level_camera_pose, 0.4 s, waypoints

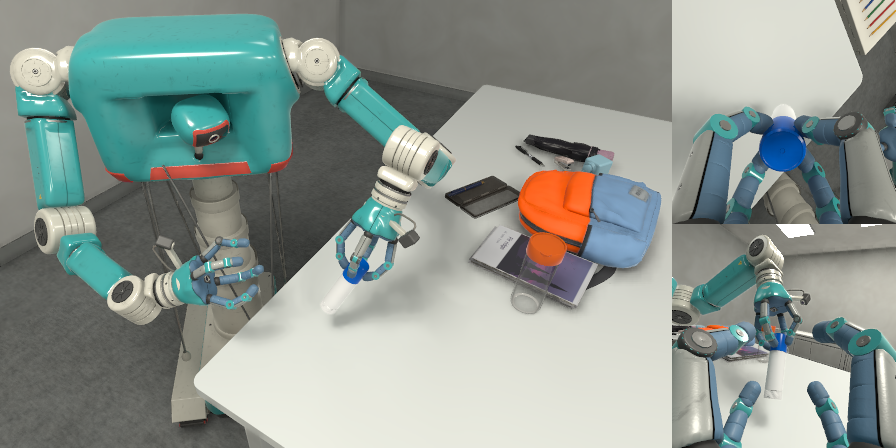R -148 517 542, 94 -34 5, 23 53 -81, 65, tips 0 -39 123, 39 0 123, 0 39 123, -39 0 123. L 34 529 550, -39 87 -30, -32 -44 -84, 27, tips 0 20 121, 21 0 122, 0 -20 122, -19 0 121. Camera 678, 0 62 79, 100 0 0
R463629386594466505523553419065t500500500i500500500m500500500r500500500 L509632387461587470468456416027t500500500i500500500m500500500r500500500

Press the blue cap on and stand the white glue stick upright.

R463629386594467506523553418065t500501500m500501500r501500500 L511635386488595472455470416013t500473482i460498468m500539469r538498468
